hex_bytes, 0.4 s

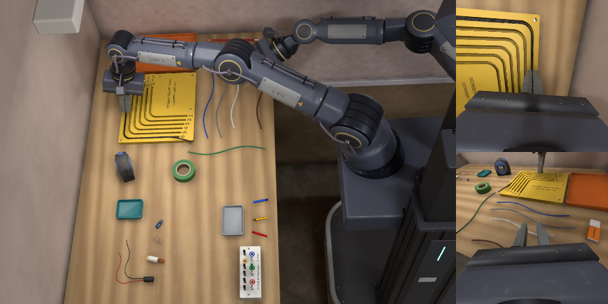R -76 1474 1140, -83 45 -32, -36 0 93, 20. L -413 1491 1065, -14 97 -18, -99 -13 8, 1. Camera 2368, -7 85 52, 100 8 0

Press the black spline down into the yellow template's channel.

78585B74585D8267D0D217D27EE7DE79FA03A1DFFD
